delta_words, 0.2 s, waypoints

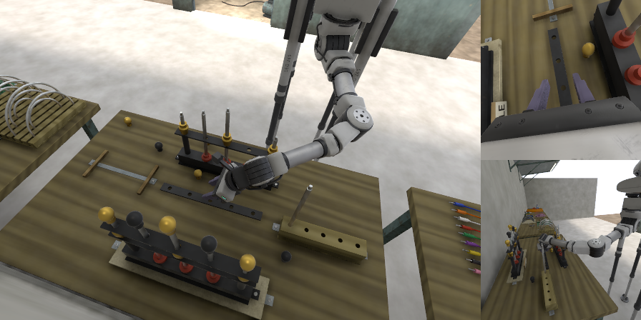R -64 664 402, -62 76 19, 29 -1 96, 46. Base. Camera 1556, 4 78 62, 100 -5 0

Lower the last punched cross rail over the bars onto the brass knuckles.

R left 1 down 4 near 1 B500500500
